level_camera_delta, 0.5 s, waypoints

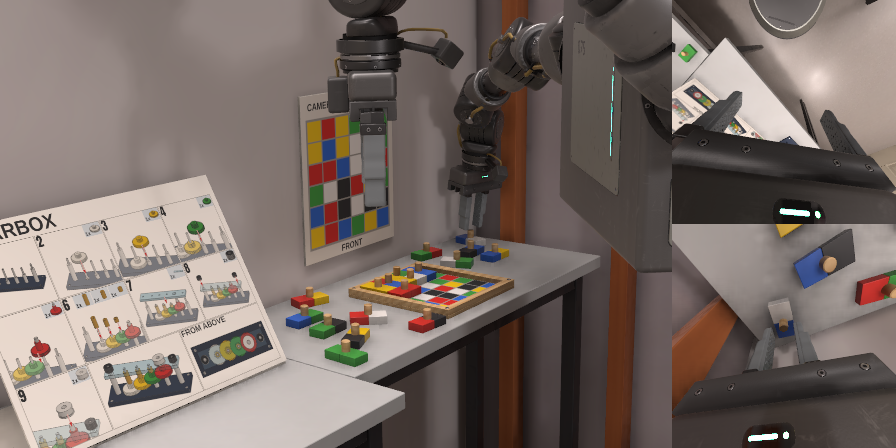R 264 492 2038, -9 99 12, -80 0 -60, 28. L 33 209 1055, 0 100 0, 0 0 -100, 110. Base. Camera 539, -1 23 97, 100 3 0

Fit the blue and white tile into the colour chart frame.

R500517499500499500472 L500500500 B500500500
